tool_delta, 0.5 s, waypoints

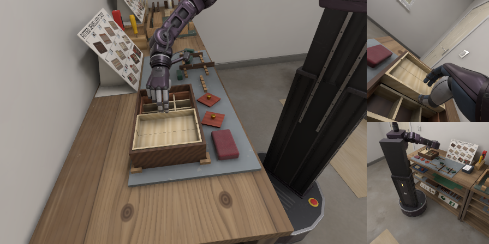R -80 349 452, -2 96 -28, -7 -28 -96, 28, tips 13 19 104, 20 60 106, 5 60 105, -8 34 56, -18 33 50. Base. Camera 1319, -5 68 73, 100 7 0

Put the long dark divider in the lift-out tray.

R499500500500500500501t500500500i500500500m500500500l500500500 B500499420
